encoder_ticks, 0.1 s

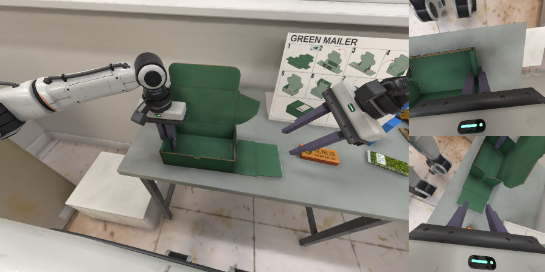R joints 93 57 -92 104 -69 66 -69, 472 -159 109, 6 50 -87, 92 31 24, 54. L joints 74 45 -78 104 80 -93 62, 451 199 22, 0 -1 -100, -7 100 -1, 9. Torso joints 259. Base. Head 12 50. Camera 145 16 464, 63 14 -76, 21 -98 0
3101,2698,1005,3226,1258,2804,1259,54,2894,2555,1162,3232,2957,986,2750,9,259,0,0,2048,2186,2616

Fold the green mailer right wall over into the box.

3047,2732,1026,3145,1385,2817,1229,54,2876,2582,1179,3231,2977,1018,2721,0,259,0,0,2048,2186,2616
